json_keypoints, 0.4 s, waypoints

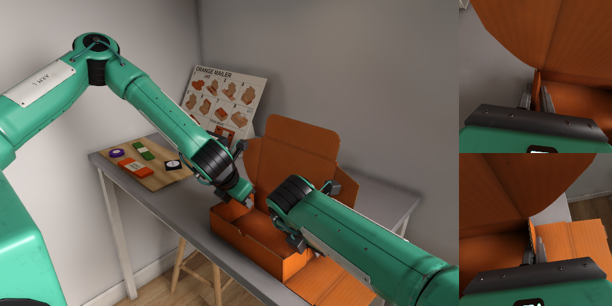R 619 -134 21, 49 0 -87, -1 -100 0, 2. L 630 89 36, 56 4 -83, -3 -100 -8, 17. Base. Camera 122 -395 525, 62 65 -44, 72 -69 -2
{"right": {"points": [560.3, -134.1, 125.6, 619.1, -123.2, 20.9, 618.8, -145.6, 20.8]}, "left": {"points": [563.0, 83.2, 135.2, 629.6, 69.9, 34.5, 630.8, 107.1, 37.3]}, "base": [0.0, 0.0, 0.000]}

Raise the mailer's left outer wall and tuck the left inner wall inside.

{"right": {"points": [560.5, -136.2, 114.2, 619.3, -125.8, 9.6, 619.0, -145.8, 9.4]}, "left": {"points": [564.1, 84.1, 129.1, 629.8, 80.4, 27.9, 630.4, 106.0, 30.7]}, "base": [-0.1, -0.7, 0.001]}
